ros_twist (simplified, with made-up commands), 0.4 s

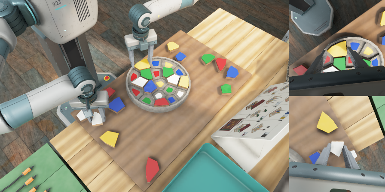R 493 -211 69, 0 0 -100, -66 -75 0, 43. L 415 121 81, 0 1 -100, 44 90 0, 76. Base. Camera 917 -364 879, -38 38 -84, 71 70 0

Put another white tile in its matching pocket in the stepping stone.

right_twist: {linear: {x: 0.089, y: 0.197, z: 0.054}, angular: {x: 0.00, y: 0.01, z: 1.47}}
right_gripper: {position: 0.033}
left_twist: {linear: {x: 0.005, y: 0.090, z: 0.016}, angular: {x: -0.01, y: 0.01, z: -0.07}}
left_gripper: {position: 0.076}
cmd_vel: {linear: {x: 0.000, y: 0.000}, angular: {z: 0.000}}
